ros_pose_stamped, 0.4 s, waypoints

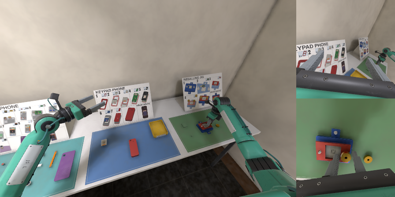R 590 -553 869, 0 -1 -100, 43 -90 1, 34. L 603 195 1167, 68 -73 -7, -72 -68 14, 110. Base. Camera 140 -13 1526, 77 -11 -63, -14 -99 0
right_pose: {position: {x: 0.5904, y: -0.5531, z: 0.8688}, orientation: {x: 0.976, y: 0.220, z: 0.000, w: 0.004}}
right_gripper: {position: 0.0339}
left_pose: {position: {x: 0.6034, y: 0.1952, z: 1.1673}, orientation: {x: 0.690, y: -0.245, z: 0.604, w: 0.315}}
left_gripper: {position: 0.1100}
base: {forward: 0.0000, left: 0.0000, turn_left: 0.000}

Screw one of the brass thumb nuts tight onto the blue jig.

right_pose: {position: {x: 0.5895, y: -0.5520, z: 0.8678}, orientation: {x: 0.876, y: 0.483, z: -0.001, w: 0.000}}
right_gripper: {position: 0.0306}
left_pose: {position: {x: 0.6035, y: 0.1953, z: 1.1673}, orientation: {x: 0.690, y: -0.245, z: 0.605, w: 0.315}}
base: {forward: 0.0000, left: -0.0001, turn_left: 0.000}
